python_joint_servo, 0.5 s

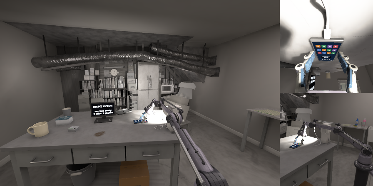R joints 44 64 87 36 91 88, 572 -363 20, 40 44 -81, -74 67 0, 71. Camera 54 404 465, 57 -80 -17, -82 -58 0
arm.servo_j([0.774, 1.118, 1.518, 0.633, 1.595, 1.538])
arm.gripper.move(0.071)

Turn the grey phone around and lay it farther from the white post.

arm.servo_j([0.774, 1.125, 1.512, 0.631, 1.598, 1.547])
arm.gripper.move(0.092)
